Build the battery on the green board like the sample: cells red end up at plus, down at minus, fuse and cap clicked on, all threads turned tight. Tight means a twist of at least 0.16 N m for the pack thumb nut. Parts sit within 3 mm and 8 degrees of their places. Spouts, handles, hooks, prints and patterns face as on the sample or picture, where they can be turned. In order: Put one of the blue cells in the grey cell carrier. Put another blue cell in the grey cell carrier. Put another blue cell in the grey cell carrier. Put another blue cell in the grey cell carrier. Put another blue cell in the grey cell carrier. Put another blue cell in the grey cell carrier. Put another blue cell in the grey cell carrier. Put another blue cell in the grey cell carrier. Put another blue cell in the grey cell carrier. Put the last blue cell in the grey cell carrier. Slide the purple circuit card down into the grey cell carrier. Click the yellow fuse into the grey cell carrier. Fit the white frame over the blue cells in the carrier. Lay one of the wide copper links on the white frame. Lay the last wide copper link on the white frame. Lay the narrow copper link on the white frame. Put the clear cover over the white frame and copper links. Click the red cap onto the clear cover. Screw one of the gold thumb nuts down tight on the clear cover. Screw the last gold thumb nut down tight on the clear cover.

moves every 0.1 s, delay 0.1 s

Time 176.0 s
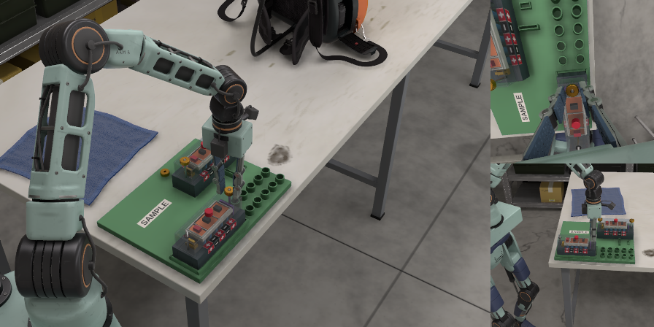C541 R490770534500600500590500457028e429653494

R501501501500476500500
R500500500500456500500
R500499499500447500500
R500500499500445500500
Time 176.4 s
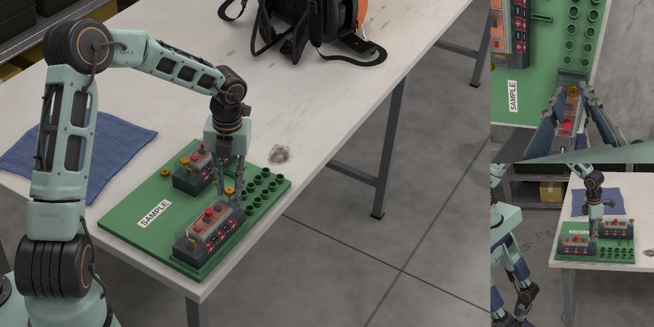C541 R490770535500600500600500491028e431651492

R501500500500445501500
R501500500500445501500
R500499501500446500500
R499500500500445500500
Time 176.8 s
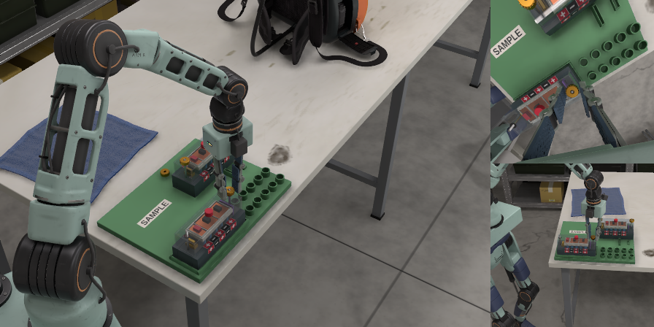C541 R490770535500600500574500567028e438648487

R500500500500445500500
R501500500500446500500
R500500500499445500500e511499494
R500500500499446501500
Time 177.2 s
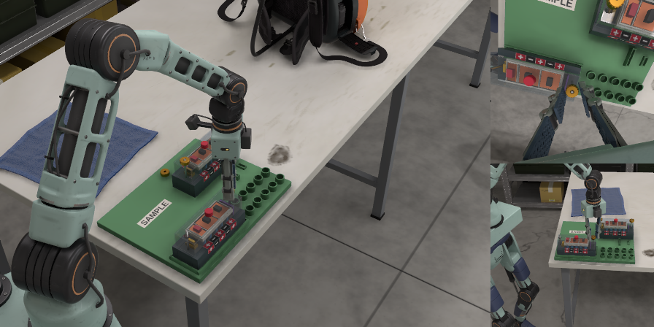C541 R490770535500600500499500600028e444647483

R500500500500446501500
R500500500500445500500
R500500500500445500500
R500500500500445500500
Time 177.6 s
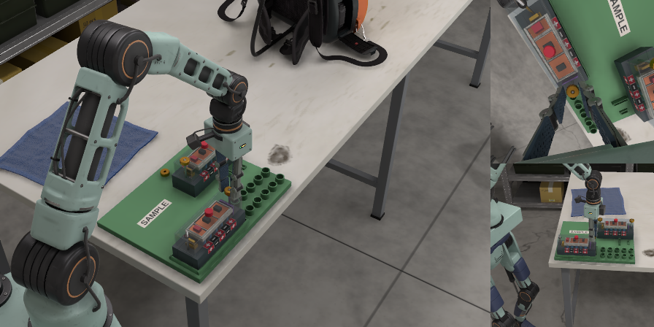C541 R490770535500600500426500567028e449646479

R501500500500446500500
R500500500499445500500
R500500500499445500500
R500500500500445501500
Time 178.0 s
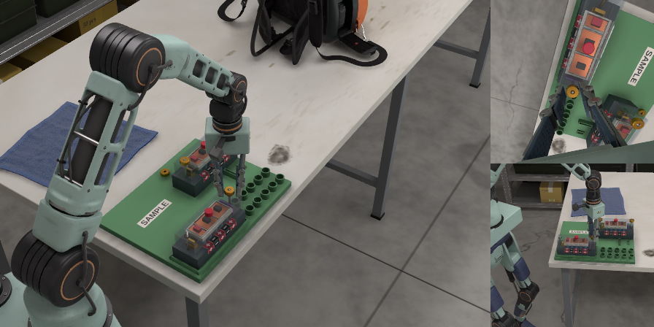C541 R490770535500600500400500491028e455646475

R500500500500445501500
R500500500500445500500
R500500500500445500500e510502494
R500501500499446500500
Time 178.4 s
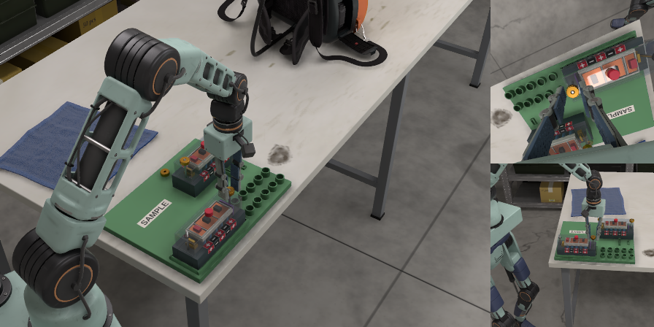C541 R490770535500600500441500420028e461647471

R500501500500445500500
R500500500500445500500
R500499500500445500500
R500500500500445500500
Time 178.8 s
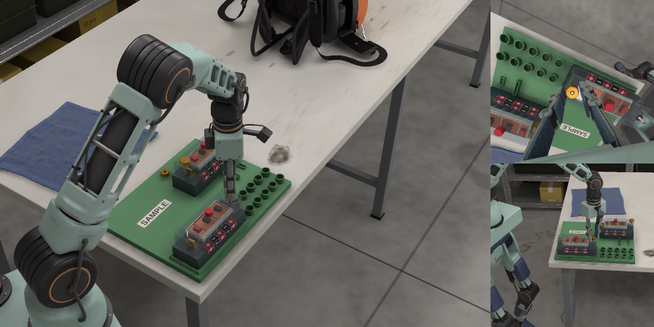C541 R490770534500600500519500402028e466648468

R500501500500446500500
R500500500500450500500
R500500500499468500500
hold
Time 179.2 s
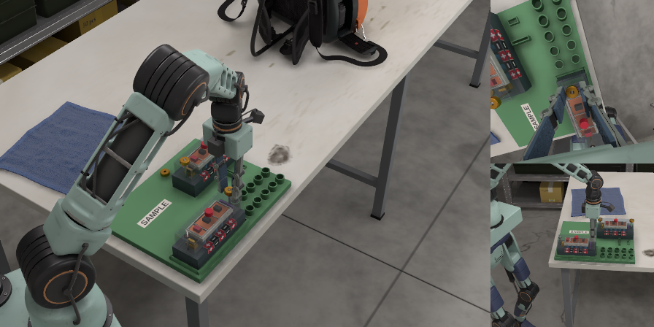C541 R490770535500600500584500446028e472650464

hold
R500500500500500501488
hold
hold
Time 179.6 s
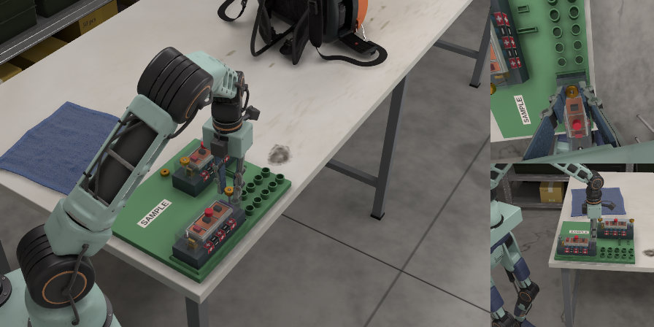C541 R490770535500600500589500455028e474651464

hold
hold
R500500499500500499492
hold
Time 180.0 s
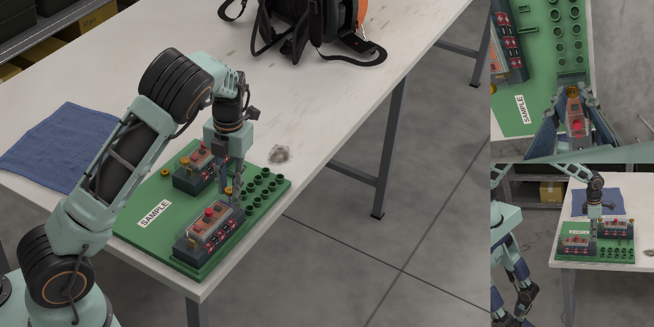C541 R490770535499600500589500455022e474651464

hold
R500500499500522500500
R500500499500544500500
R500500499500552500500
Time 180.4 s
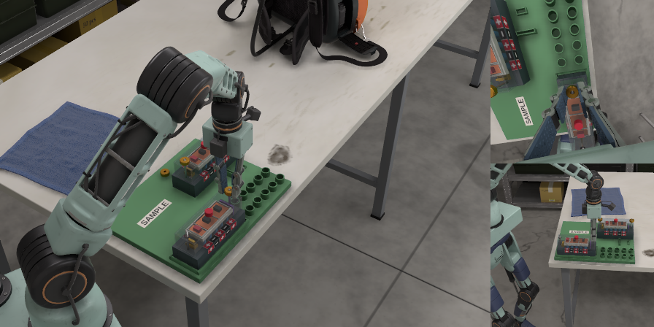C541 R490770535500600500583500444022e472651465

R500500499500552500500
R500500500500553500500
R500500500500552500500
R500500500500552500500
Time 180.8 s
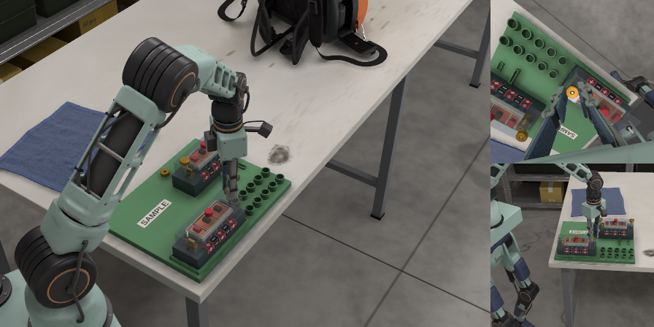C541 R490770535500600500519500402022e467648468

R500500500500551499500
R500500500500552499500
R500500500500552500500
R500500500500551500500
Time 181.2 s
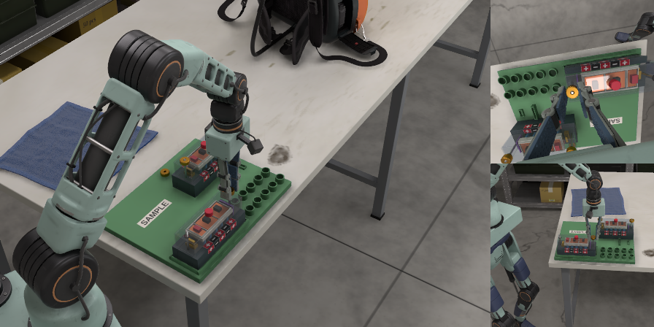C541 R490770534500600500444500417022e461647472

R500500501500552499500
R500500501500552499500e484498510
R500500501500552499500
R500500501500551499500
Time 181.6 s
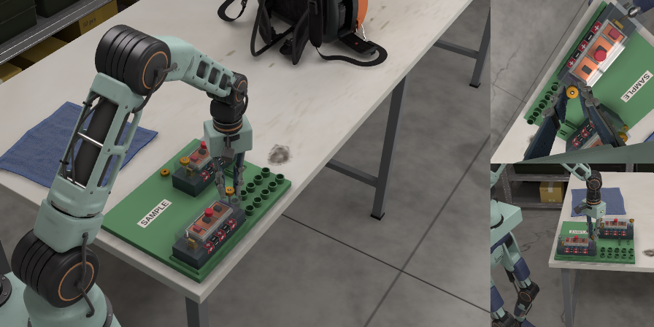C541 R490770534500600500402500481022e455646475

R500500501501552499500
R500500501501552499500
R500500501500552499500
R501500500500552500500
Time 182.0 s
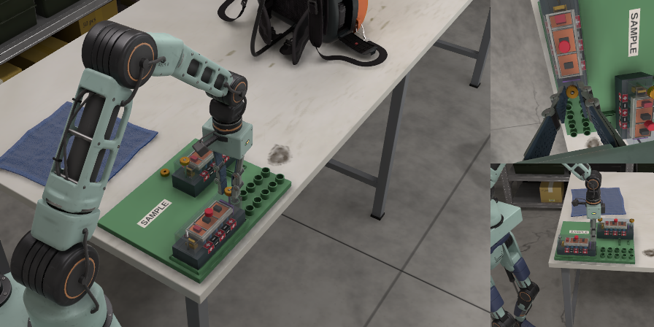C541 R490771534500600500417500556022e450646479

R501500500500552499500
R501500500500551499500
R501500500500551499500
R501500500500551500500
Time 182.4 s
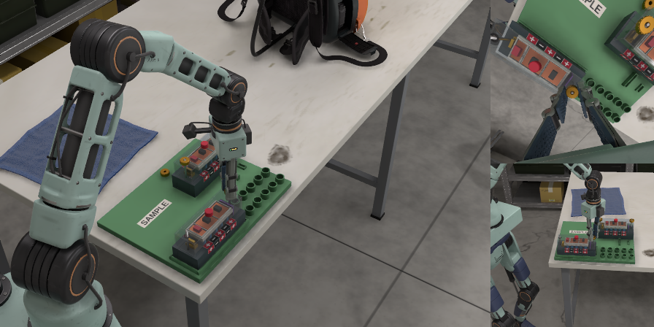C541 R490771535500600500482500598022e445647482

R500500500500551500500
R500500500500552499500e484504510
R500500499500552499500
R500500499500552499500
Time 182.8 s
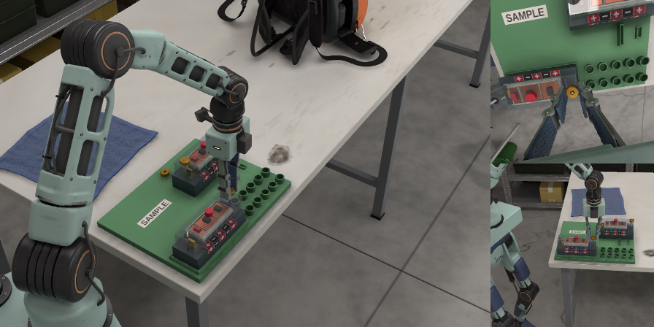C541 R490771535500600500556500583022e439648486

R500500499500552499500
R500500499500552499500
R499500499500549499500
R499500499500535499500
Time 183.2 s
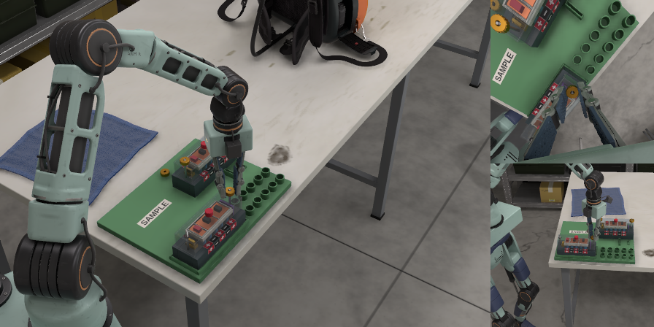C541 R490771535500600500598500518022e434650491

R499500499500519500500
R499500499500508500500
hold
hold
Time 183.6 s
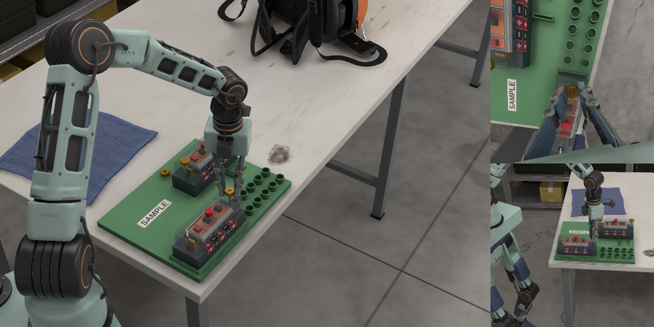C541 R490771535500600500598500482022e431652492

R499499499499499500510
R499499499499499500506
hold
hold
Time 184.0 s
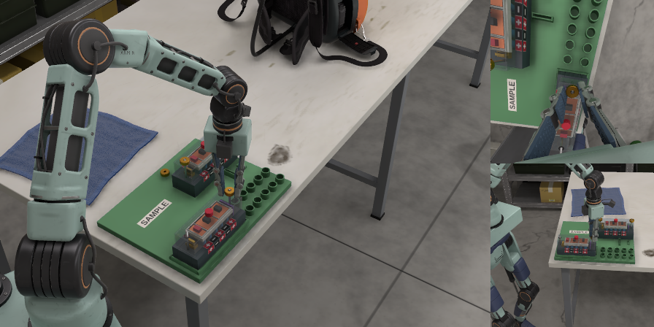C541 R490771535500600500598500482028e431652492

R500501500500496500500
R500501500500477500500
R500500500500456500500
R501500500500446500500
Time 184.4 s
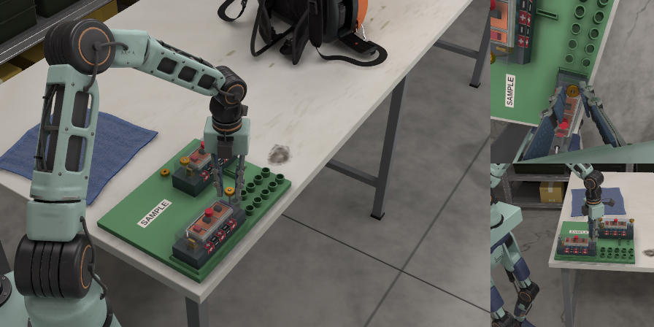C541 R490771534500600500600500497028e432651492

R500500500500445501500
R500500501500445501500
R500499501500446500500e511496492
R500500500500445500500
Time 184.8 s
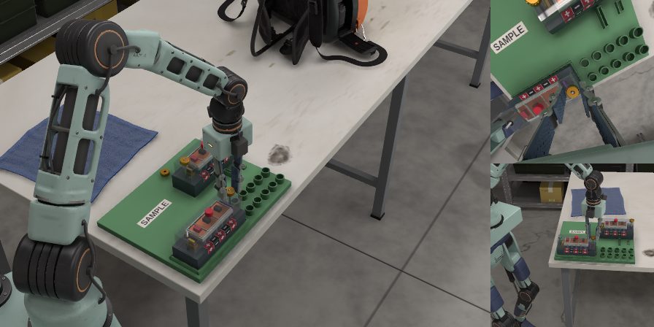C541 R490771535500600500570500571028e439648487

R500500500500445500500
R501500500500446500500
R500500499499445500500
R500500500499444500500
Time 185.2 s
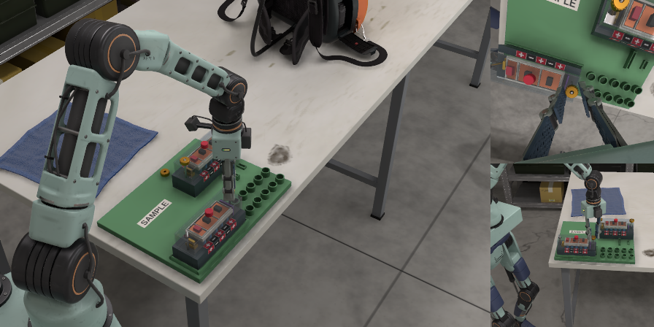C541 R490771535500600500495500600028e444647483

R500500500500445501500
R500500500500446501500
R500500500500446500500
R500500501500445500500
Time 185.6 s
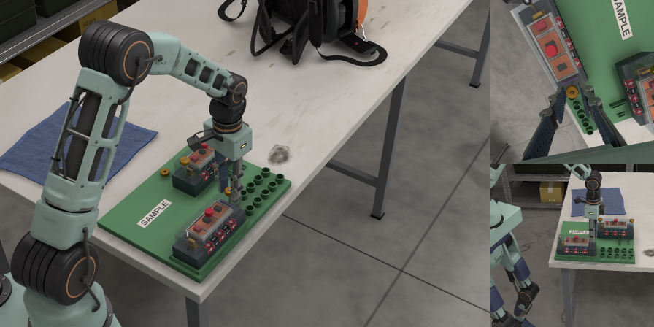C541 R490771534500600500422500563028e450646479

R500500500499449500500
R501500500499469500500
R500500500500489500500
hold
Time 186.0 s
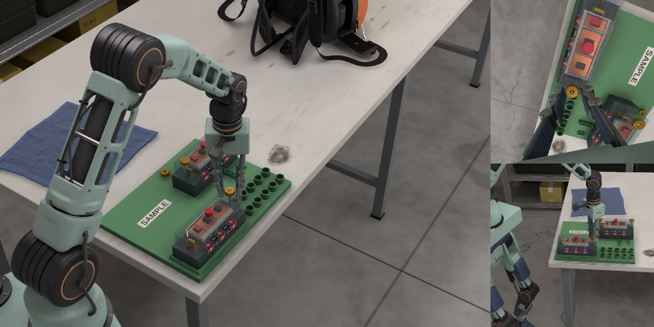C541 R490771535500600500400500500028e454646476

R500500500500500500488
hold
R500500500
hold
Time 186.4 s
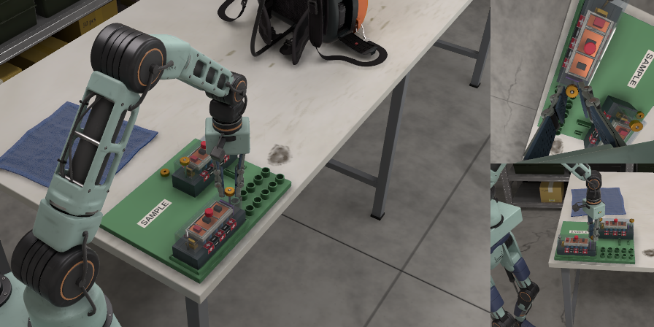C541 R490771535500600500400500498023e455646476

R500500500500503500500
R500500500500518500492
R500500500500533500500
R500500500500540500500
